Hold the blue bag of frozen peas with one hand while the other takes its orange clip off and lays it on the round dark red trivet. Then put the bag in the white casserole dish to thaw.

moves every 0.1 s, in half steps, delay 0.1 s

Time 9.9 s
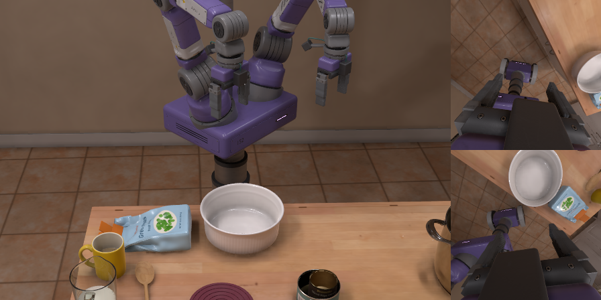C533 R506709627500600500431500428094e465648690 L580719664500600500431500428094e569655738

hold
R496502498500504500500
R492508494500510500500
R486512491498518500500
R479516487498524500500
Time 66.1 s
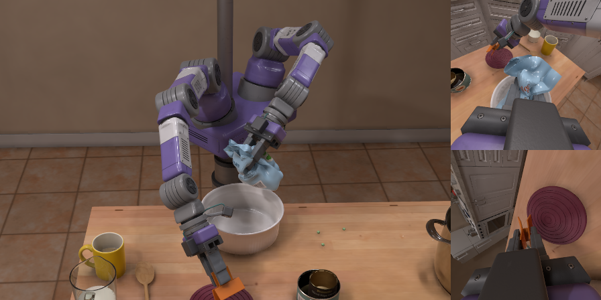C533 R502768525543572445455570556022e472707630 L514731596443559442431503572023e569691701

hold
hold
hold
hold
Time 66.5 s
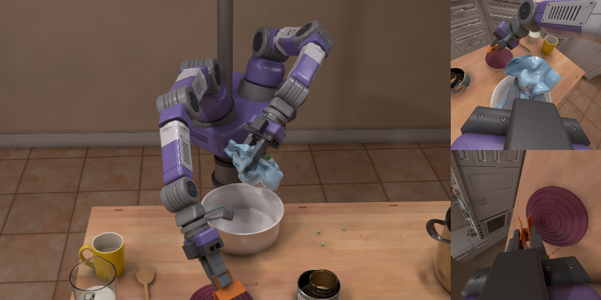C533 R502768525543572445455570556022e472708630 L514731596443559442431503572023e569691701

hold
hold
hold
hold
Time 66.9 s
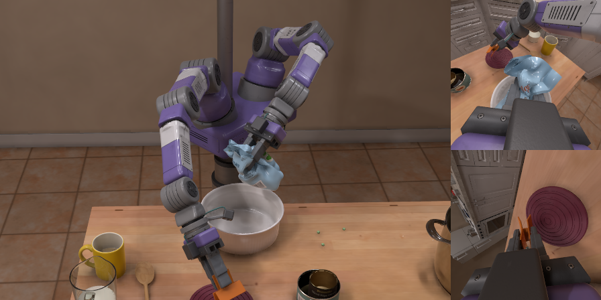C533 R502768525543572445455570556022e472708630 L514731596443559442431503572023e569691701

hold
hold
hold
hold
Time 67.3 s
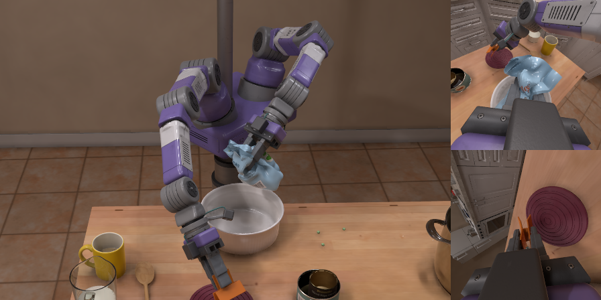C533 R502768525543572445455570556022e472708630 L514731596443559442431503572023e569691701

hold
hold
R502512494502500500500
R503524488506498502500
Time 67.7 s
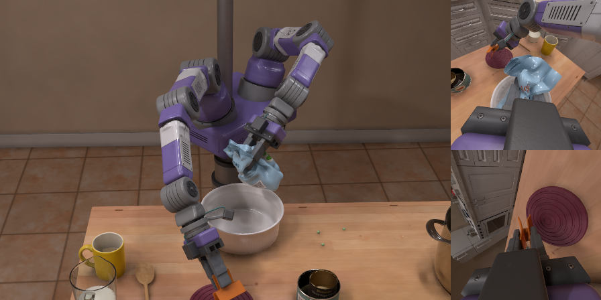C533 R502768525543572445455570556022e472708630 L514731596443559442431503572023e569691701

R505532488508498502500
R506524492
Re526558497
R498500500500500500500e516536499
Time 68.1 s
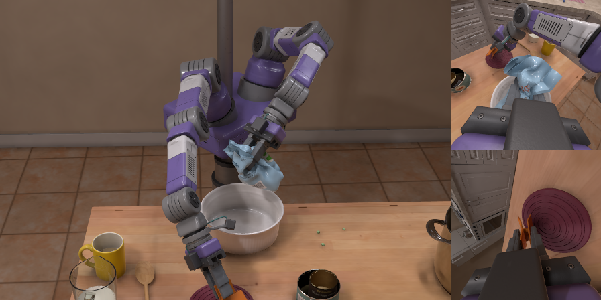C533 R503774523543574449454567558022e479722627 L514732596443559442431503572023e569691701

R498498500e514534499
L500500500
hold
hold
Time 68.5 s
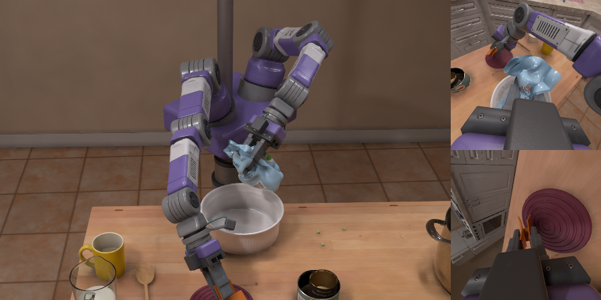C533 R503774523543574449454567559022e481726627 L514732596443559442431503572023e569691701

hold
hold
hold
R494498504500500500540e480462503
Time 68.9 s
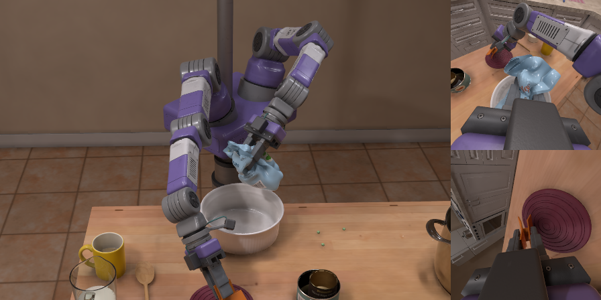C533 R503774523543574449454567559022e481726627 L514731596443559442431503572023e569691701

R487496517e454420506 L500500500
R479486531 L498512500502500498500
R472480541 L498526500504500496500
R468460543 L500534500506500494500
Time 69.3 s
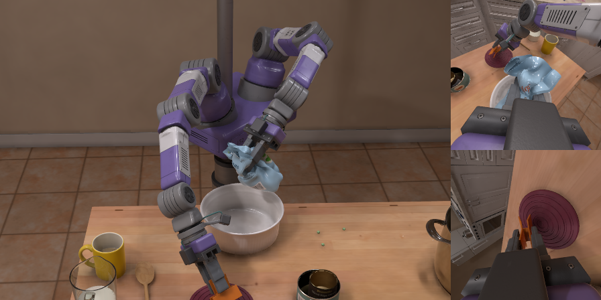C533 R499772527543574449454567558032e473712629 L513733596444560443431503572023e568692701

R468444543 L500540498506500492500
R470430543 L498548498508500492500
R472426541502500500532 L498556500508498492500
R475434533 L500562498510498490500
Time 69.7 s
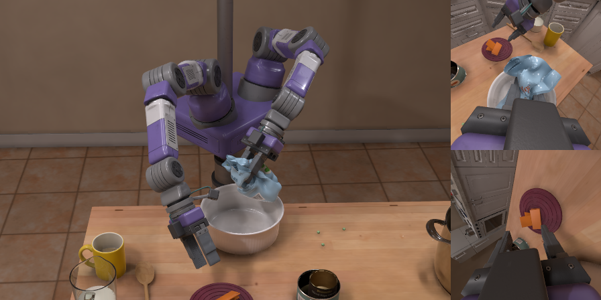C533 R493759536543574449454567558068e463694636 L513743595447566446431503572023e566695699

R481446527 L498566498510500490500
R485462521 L498564498510500490500
R489472515 L498556498510498490500
R494484508 L498548498508498492500
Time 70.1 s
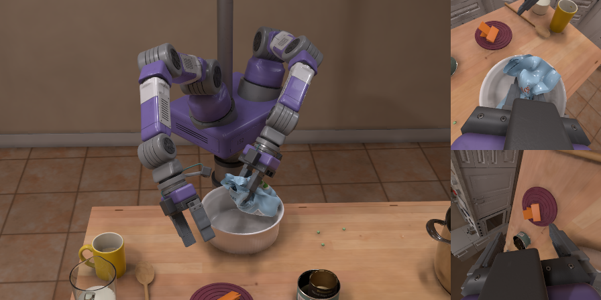C533 R488748542543575449454567559094e460683643 L513757595452573451431503572023e561701695

L500544500506500494500
L500538500506500494500
L500532498506500494537
L500526500
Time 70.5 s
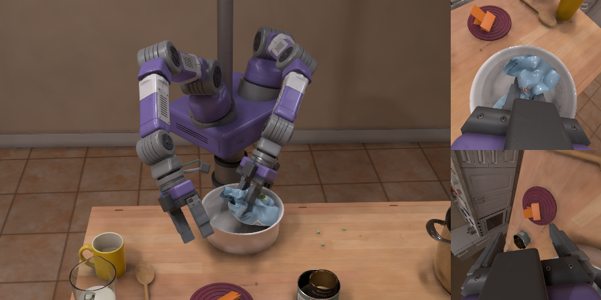C533 R488747542543575449454567559094e460681644 L512767594456577454431503572023e557706693

R500500500 L502518502502500498500
L502508502502500498500
L500502500
hold
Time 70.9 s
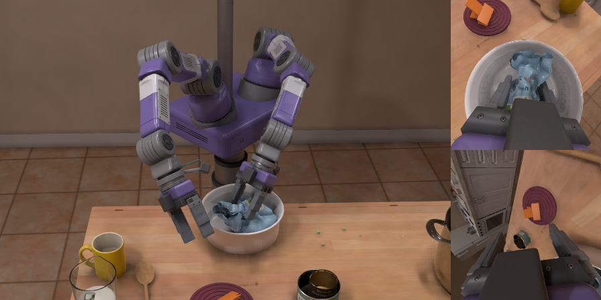C533 R488747542543575449454567559094e460681644 L513770595457579455431503572060e555709692

hold
hold
hold
L500494502
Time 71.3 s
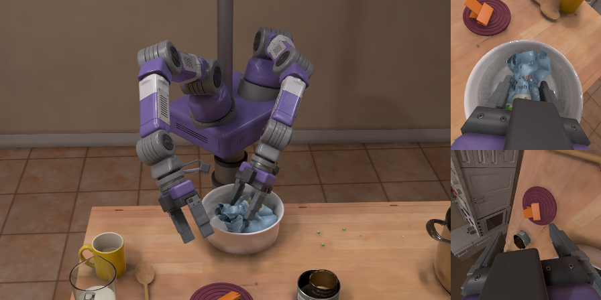C533 R488747542543575449454567559094e460681644 L512770595457579456431503572060e554709692

L502486502
L506472506
L508460510
L511444512
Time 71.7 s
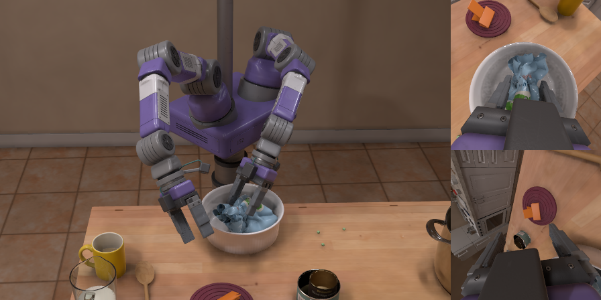C533 R488747542543575449454567559094e460681644 L513765595457579455431503572060e555706693

L511434516500500500534e521456517
L509422522e523448521
L507418528
L503416532
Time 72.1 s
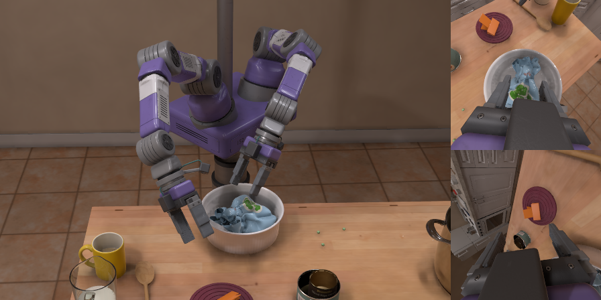C533 R488747542543575449454567559094e460681644 L515750599458579455431504572069e560696697

L499418534
L497428532
L495440528
L497454520
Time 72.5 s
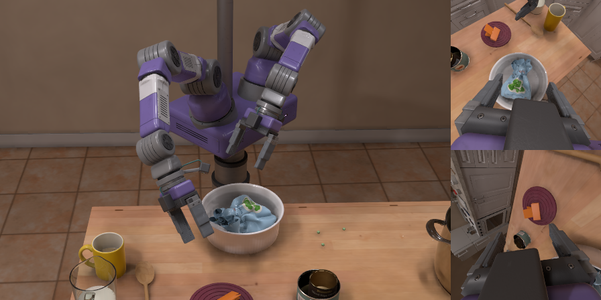C533 R488747542543575449454567559094e460681644 L515733607458579455431504572094e562683703

L497466516
L498482508
hold
hold
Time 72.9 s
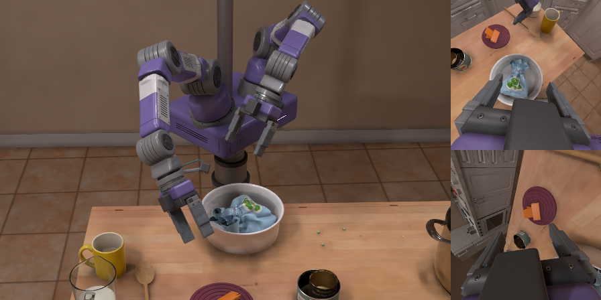C533 R488747542543575449454567559094e460681644 L515727609458579455431504572094e563678707

hold
hold
R514502507500494504460 L517500517502494500500
R531504517500488510460 L538498534504488498500
R549504526503484514460 L558494551506484498500
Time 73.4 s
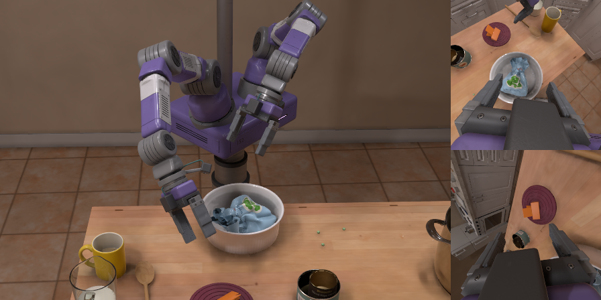C533 R490747543543576451451565558094e461681644 L517727612459579455429503570094e564677708

R559504531503482516500 L571494565510480498500
R572508537505476520500 L575494571510478496500
R578510541505474522460 L577496573510478496500
R582510542505472524462 L577496573510478496500
